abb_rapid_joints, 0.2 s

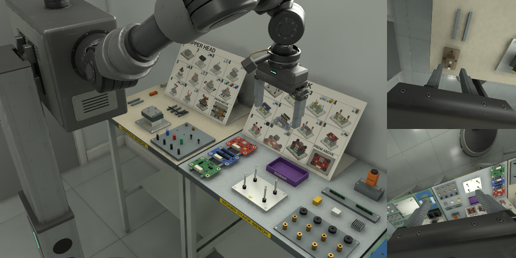R joints -6 125 9 120 -72 31 130, 358 -504 1314, 0 0 -100, 0 100 0, 110. L joints 78 69 -116 106 -55 -13 -53, 369 483 946, -1 -1 -100, 7 -100 1, 40. Torso joints 930. Base. Camera -247 -1032 1774, 48 69 -54, 82 -58 -1
T_ROB_R: MoveAbsJ [-5.7,125.2,8.8,120.0,-72.1,30.7,129.5], vmax, fine, tool0;
T_ROB_R: g_MoveTo 110.0;
T_ROB_L: MoveAbsJ [77.9,69.1,-116.2,105.7,-54.6,-13.1,-52.8], vmax, fine, tool0;
T_ROB_L: g_MoveTo 40.2;
Set_torso [930.4];
Set_base [0.0,0.0,0.0];

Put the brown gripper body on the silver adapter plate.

T_ROB_R: MoveAbsJ [-5.7,125.2,8.8,120.1,-72.1,30.7,129.6], vmax, fine, tool0;
T_ROB_L: MoveAbsJ [76.1,68.7,-116.4,104.0,-52.5,-13.4,-54.1], vmax, fine, tool0;
